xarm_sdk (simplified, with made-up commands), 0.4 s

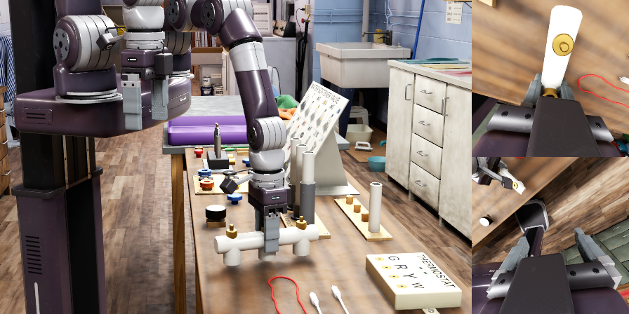R 234 -284 321, 0 0 -100, 0 -100 0, 94. L 412 -121 47, 1 0 -100, 60 -80 1, 35. Base. Camera 759 -1335 527, -31 92 -23, 95 32 0
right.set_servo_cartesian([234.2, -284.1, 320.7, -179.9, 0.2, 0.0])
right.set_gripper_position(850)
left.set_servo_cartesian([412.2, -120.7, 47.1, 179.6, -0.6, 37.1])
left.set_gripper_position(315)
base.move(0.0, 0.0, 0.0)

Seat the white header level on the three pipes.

right.set_servo_cartesian([233.6, -283.9, 320.8, -180.0, 0.2, 0.0])
left.set_servo_cartesian([390.8, -82.5, 100.9, 179.4, -0.2, 52.9])
left.set_gripper_position(0)
base.move(-0.2, -0.1, 0.0)
